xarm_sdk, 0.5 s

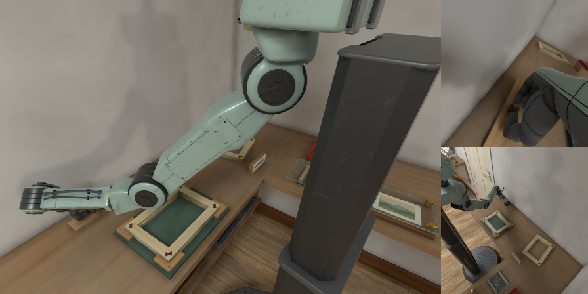R 629 290 15, 19 -3 -98, 19 -98 7, 10, tips 22 35 129, 23 76 131, 8 52 90, -13 48 80. Base. Camera -166 414 720, 57 -62 -54, -73 -68 1
arm.set_servo_cartesian([629.2, 290.0, 15.4, 175.9, -10.3, 11.5])
arm.set_gripper_position(71)
arm.move_thumb(22.2, 35.2, 128.6)
arm.move_index(23.5, 75.7, 130.8)
arm.move_middle(8.2, 52.3, 89.6)
arm.move_ring(-13.2, 48.3, 79.7)
base.move(0.0, 0.0, 0.0)

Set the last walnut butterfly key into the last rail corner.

arm.set_servo_cartesian([629.1, 290.2, 12.4, 176.0, -10.6, 11.6])
arm.set_gripper_position(50)
arm.move_thumb(22.2, 37.0, 128.1)
arm.move_index(23.8, 73.5, 130.3)
arm.move_middle(7.6, 52.3, 89.7)
arm.move_ring(-13.3, 48.3, 80.0)
base.move(-0.1, 0.0, 0.0)
